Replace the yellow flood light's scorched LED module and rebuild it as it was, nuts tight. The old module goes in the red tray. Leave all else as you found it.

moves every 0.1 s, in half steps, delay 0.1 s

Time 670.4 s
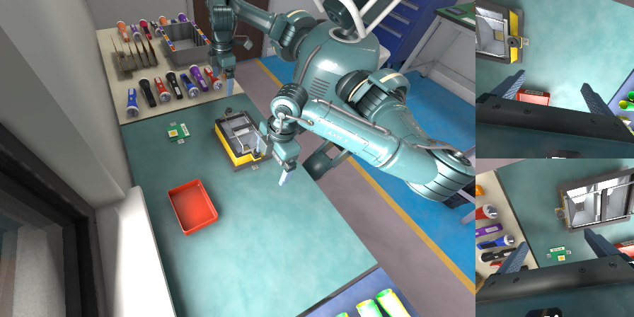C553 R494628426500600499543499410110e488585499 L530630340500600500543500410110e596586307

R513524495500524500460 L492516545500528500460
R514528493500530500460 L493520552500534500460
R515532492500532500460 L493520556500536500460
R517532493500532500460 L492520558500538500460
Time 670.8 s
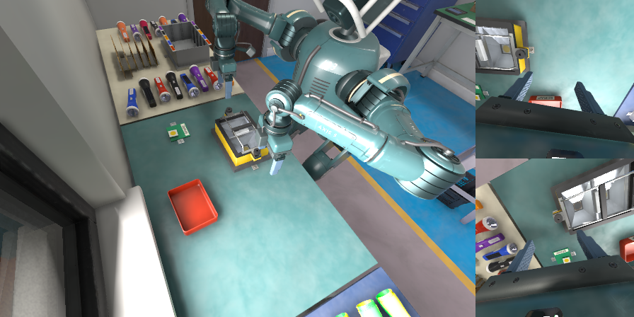C553 R496632425500600499528499404078e488586498 L528633349500600500525500403078e591587309

R517530493500532500466 L490520557500538500466
R514528493500530500500 L490520557500536500500e459496516
R512524494500524500500 L490520557500536500500e458496518
R508516497500516500500 L492520554500536500500e460498519
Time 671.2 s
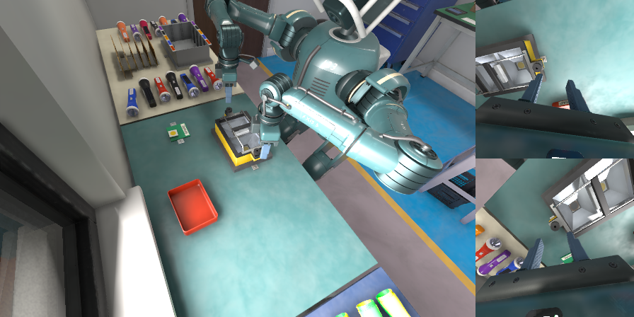C553 R500639423500600500504500400042e487587496 L526638361500600500497500400042e582586312

R505508498500508500500 L493516543500528500500
L495512529502518501500
L497506516502510501500
L500502504
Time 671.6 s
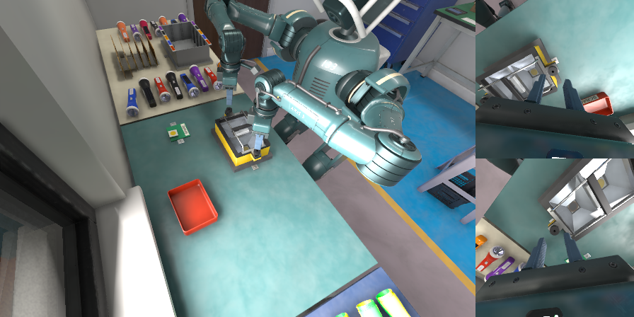C553 R501641423500600500496500400035e487588496 L525641371500600500476500403035e575586315

hold
hold
hold
R500516500 L500514500
R499530502 L503530499
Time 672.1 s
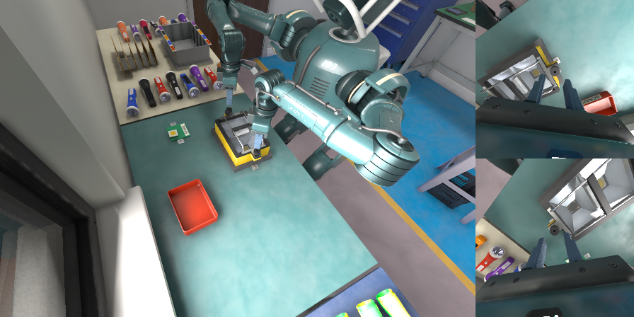C553 R501641423500600500497500400035e487588496 L525642372500600500475500403035e575587315

R499534502 L503534499
R500528500500508500500 L503528499500508500500
R500516500500546500500e501496498 L501516498500544500500
R500506500500588500500e504486497 L500506500500584500500
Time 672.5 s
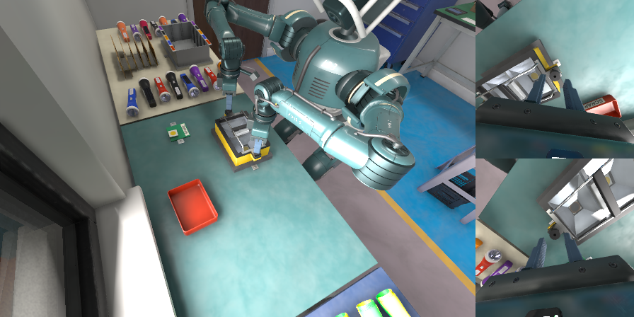C553 R501647423500600500494500400035e486591496 L525648371500600500473500404035e574590314

R500500500502608501500 L500500500500602500500
R500500500500610500500 L500500500498604499500e499508497
R500500500499610502500 L500500500498604499500
R499500502499612502500e505484498 L499500502500606500500
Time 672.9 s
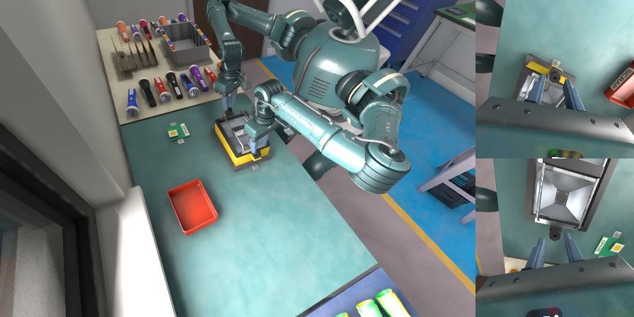C553 R501648423501600500430501429035e486588495 L525649371500600500418500443035e574592314

R500500500500612500500 L500500500500606500500
R500498500500612500500 L501500498500606500500e501506498
R500500500499612502500 L500500500500606500500
R500500500499610502500e506482496 L500500500500606500500
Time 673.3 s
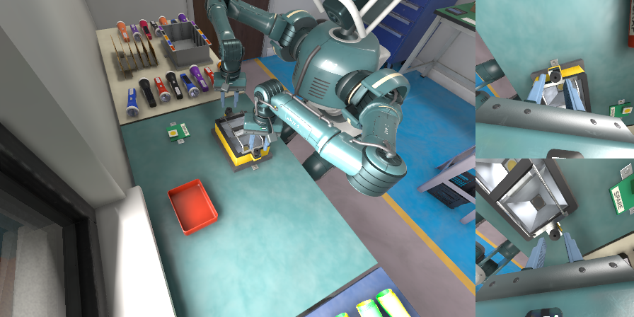C553 R501648423501600500400501504035e487585495 L525649371500600500402500518035e574594314

R500500500500610500500 L500500500500604500500
R498500499500612500500 L500500500500604500500
R500500500500612500500e506480496 L500500500500606500500e498504504
R500500500501610503500 L500500500498606499500
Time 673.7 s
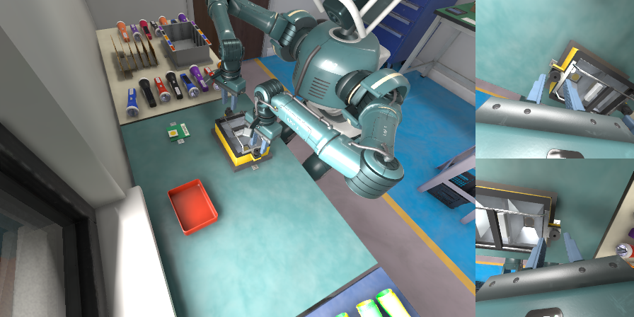C553 R501648423501600500435501576035e488582495 L525648371500600500442500582035e573597313

R500498500501610503500 L500500500500606500500
R499500502500612500500 L500500500500606500500
R500500500497612501500e510478498 L500500500500604500500e500506500
R500500500499612502500 L500500500500598500500
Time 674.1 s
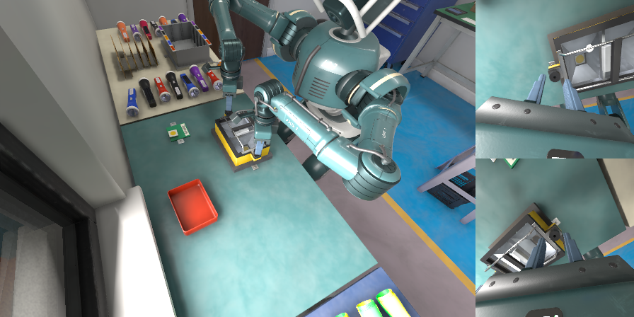C553 R501648423500600500512500599035e490578495 L525648371500600500517500598035e573599313

R500498500500610500500 L500500500500562500500
R498500499500604500500 L500500500500522500500
R498500499500566500500
R500500500500524500500 L500500500
